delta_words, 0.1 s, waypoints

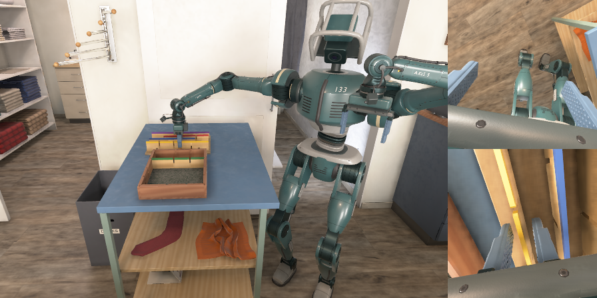R -227 602 1388, 0 100 -1, -4 1 100, 26. L 435 325 835, 0 100 0, -79 0 61, 110. Base. Camera 650, 0 41 91, 100 -1 0

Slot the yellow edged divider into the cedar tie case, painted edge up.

R down 5 tipleft 1 close 26 B500500500
